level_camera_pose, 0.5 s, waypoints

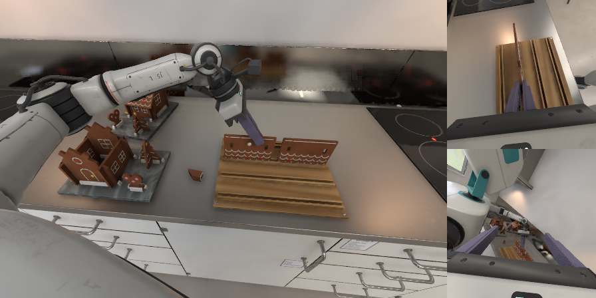R 286 41 -36, -68 7 73, 67 -35 66, 128. L 102 356 403, 54 84 -5, -9 0 -100, 7. Base. Head 25 44. Camera 454, 0 70 71, 100 0 0
R571510241432507573567465566128 L526589351554584495491500400007 B500500500 E500500

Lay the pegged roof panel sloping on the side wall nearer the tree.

L520581350557582496498497400008
